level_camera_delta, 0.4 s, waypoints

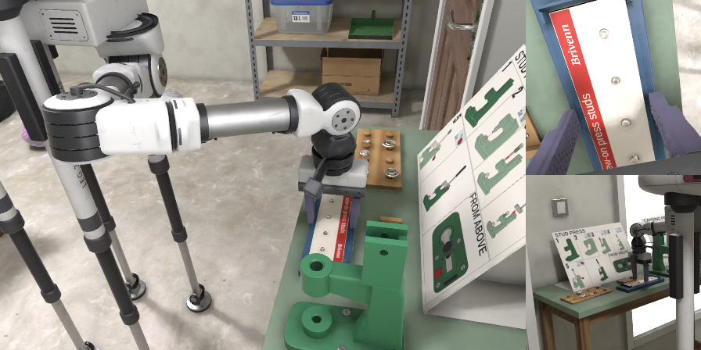R 84 558 596, 1 100 0, -97 0 25, 65. Camera 596, -5 60 80, 100 8 0

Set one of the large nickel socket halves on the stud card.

R540470540500502500474
